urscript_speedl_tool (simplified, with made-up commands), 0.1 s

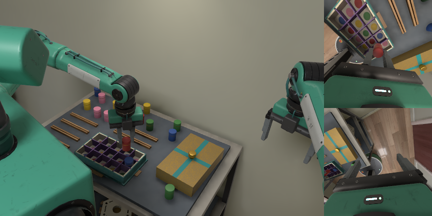R 355 541 611, 0 100 0, 72 0 -70, 110. L -89 727 827, 0 100 1, 97 -1 24, 30. Base. Camera 858, 3 58 82, 100 -5 0

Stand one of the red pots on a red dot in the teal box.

right: speedl(in_tool([0.000, 0.000, 0.000, 0.00, 0.00, 0.00]), a=5)
right: rq_move(0)
left: speedl(in_tool([-0.012, -0.058, 0.031, -0.01, -0.05, -0.01]), a=5)
left: rq_move(208)
set_base([0.000, 0.000, 0.00])
